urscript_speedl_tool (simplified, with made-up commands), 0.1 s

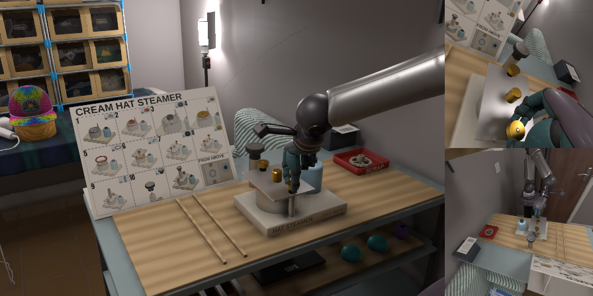R 152 459 836, 0 100 -1, -2 1 100, 21, tips 15 29 124, 24 65 125, 6 66 126, -10 43 56, -22 41 51. Base. Camera 586, -1 40 92, 100 2 0

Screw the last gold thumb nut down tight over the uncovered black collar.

speedl(in_tool([0.000, 0.000, 0.000, -0.01, -0.01, 2.02]), a=5)
rq_move(237)
set_thumb([0.000, 0.000, 0.000])
set_index([0.000, 0.000, 0.000])
set_middle([0.000, 0.000, 0.000])
set_ring([0.000, 0.000, 0.000])
set_little([0.000, 0.000, 0.000])
set_base([0.000, 0.000, 0.00])
